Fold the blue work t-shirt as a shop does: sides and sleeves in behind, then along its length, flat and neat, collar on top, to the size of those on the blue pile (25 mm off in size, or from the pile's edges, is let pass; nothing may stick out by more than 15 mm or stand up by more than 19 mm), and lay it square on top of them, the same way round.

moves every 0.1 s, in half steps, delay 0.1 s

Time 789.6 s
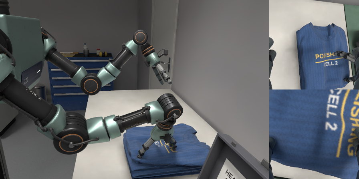C518 R523619418491594532592495539126t500424645i512574647m488575646e452577379 L537562474554582479502475403126t500575645i512426646m488426647e448567475

R499484499
R497478500
R497474500
R499472501
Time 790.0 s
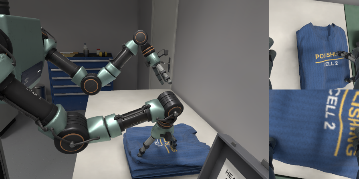C518 R523616418491594532592495539126t500425646i512574647m488574646e452577379 L537562474554582479502475403126t500575645i512426646m488426647e448567475

R499472499500502500500
R499472499501514501500
R501472499503528503500
R504472496503534503500
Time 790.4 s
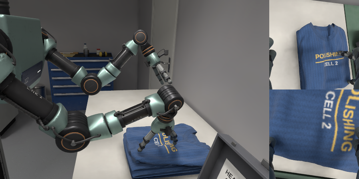C518 R523611418492594533594495534126t500425646i512574647m488574647e453576379 L537562474554582479502475403126t500575645i512426646m488426647e448567475

R506472495503534503500
R510470493503534503500
R512470492503534503500
R514470492503534503500
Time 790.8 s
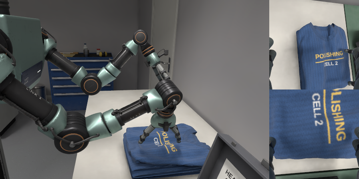C518 R525605417499593536600497509126t500425646i512574647m488574647e452577379 L537562474554582479502475403126t500575645i512426646m488426647e448567475

R516470491503534503500
R519468491503534503500
R519466491503534503500
R519466491503534503500
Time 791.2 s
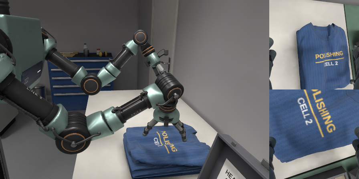C518 R530599415506593537599500483126t500425646i512574647m488574647e454576378 L537562474554582480502475403126t500575645i512426646m488426647e448567475

R519468491503534503500
R519466491501534501500
R519464491501534501500
R516466491503534503500
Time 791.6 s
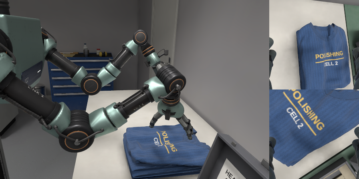C518 R535591413514592536591502458126t500425646i512574647m488574647e457574377 L537562474554582480502475403126t500575645i512426646m488426647e448567475

R516466491503534503500
R514466492507530502500
R513466493511528500500
R514464492511526500500
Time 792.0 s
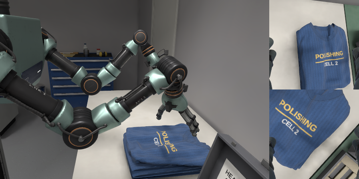C518 R539584411521592534577506437126t500425646i512574647m488574647e459572377 L537562474554582480502475403126t500575645i512426646m488426647e448567475

R514464492510524499500
R514464492511526498500
R512464492513526499500
R514462492513526499500
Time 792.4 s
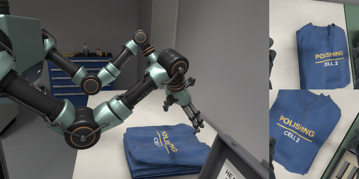C518 R542577410528588537563512423126t500425646i512574647m488574647e461571375 L537562473554582480502475403126t500575645i512426646m488426647e448567475

R514462492510526499500
R514460492510526499500
R513462493513526499500
R514460492513526499500
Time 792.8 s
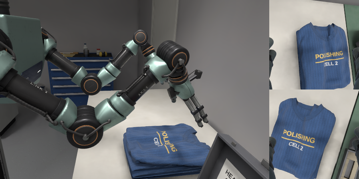C518 R546569408536585538547518414126t500425646i512574647m488574647e464569374 L537562473554582480502475403126t500575645i512426646m488426647e448567475

R514462492510524499500
R507478496506514500500
R499492499503506500500
hold
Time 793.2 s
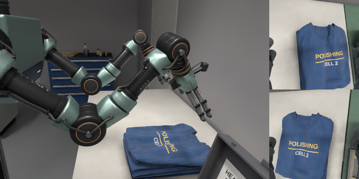C518 R549562407543582538532525409126t500425646i512574647m488574647e466567374 L537562473554582480502475403126t500575645i512426646m488426647e448567475

hold
hold
B493500500
B480500500
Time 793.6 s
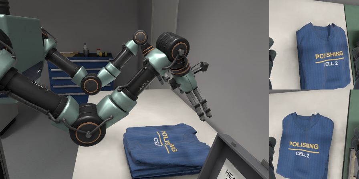C518 R549562407543582538532525409126t500425646i512574647m488574647e466567374 L537562473554582480502475403126t500575645i512426646m488426647e448567475

B466500499
B453500499
B445500499
B440499499
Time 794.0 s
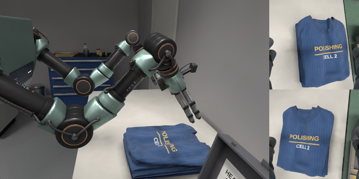C518 R537562404543582538531525409126t500425646i512574647m488574647e452567371 L525562471553582479502474403126t500575645i512426646m488426647e435567473

B440499499
B443500500
B451500500
B460500499
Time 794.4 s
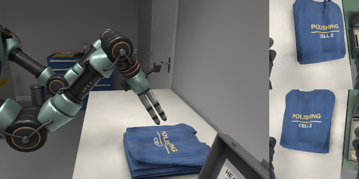C518 R510562399543582538531525409126t500425646i512574647m488574647e427567366 L498562465554582479502475403126t500575645i512426646m488426647e409567468

B472500499
B485500500
hold
R506502500
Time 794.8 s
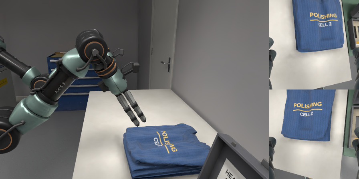C518 R497561396544582538531525408126t500425646i512574647m488574647e414567364 L485561463554582479501475403126t500575645i512426646m488426647e396567466

hold
hold
hold
hold
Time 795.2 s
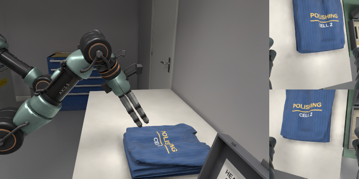C518 R499562397543582537531525408126t500425646i512574647m488574647e414567364 L487563464553582479502475403126t500575645i512426646m488426647e397567466

hold
hold
hold
hold
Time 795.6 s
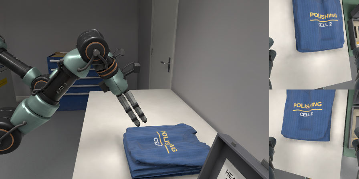C518 R498562397543582538531525408126t500425646i512574647m488574647e414567364 L486562463553582479501475403126t500575645i512426646m488426647e396567466

hold
hold
hold
hold
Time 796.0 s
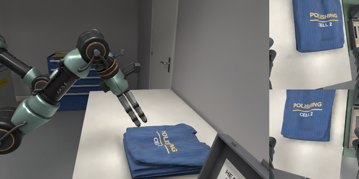C518 R498562397543582538531525408126t500425646i512574647m488574647e414567364 L486562463553582479501475403126t500575645i512426646m488426647e396567466

hold
hold
hold
hold
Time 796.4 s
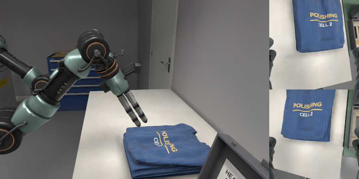C518 R498562397543582538531525408126t500425646i512574647m488574647e414567364 L486562463553582479502475403126t500575645i512426646m488426647e396567466

hold
hold
hold
hold
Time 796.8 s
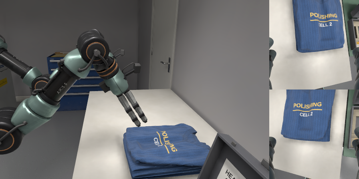C518 R498562397543582538531525408126t500425646i512574647m488574647e414567364 L486562463553582479501475403126t500575645i512426646m488426647e396567466

done
